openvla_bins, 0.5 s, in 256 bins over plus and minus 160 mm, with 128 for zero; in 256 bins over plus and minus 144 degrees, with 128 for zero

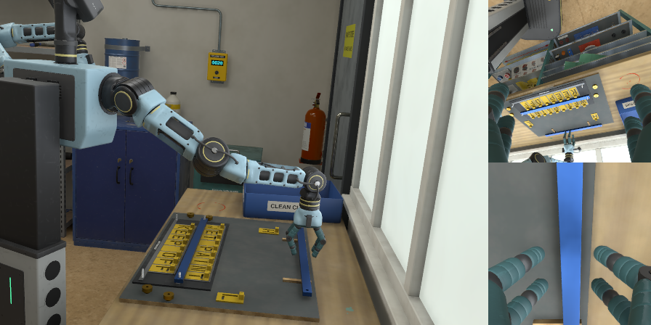R 182 263 1508, -8 97 23, 99 9 -5, 46, tips 19 -31 131, 19 31 131, -19 30 131, -19 -31 131. L -548 -251 1770, 23 97 7, 44 -17 88, 112, tips 19 66 131, 19 -66 131, -19 -66 131, -19 66 131. Base. Camera 652, 7 -97 -23

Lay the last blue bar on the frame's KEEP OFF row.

128 131 129 128 128 128 100 128 130 128 128 126 128 128 125 128 128 131 128 128 128 128 128 128 128 255 128 128 128 128 128 128 128 128 128 128 128 128 128 128 128
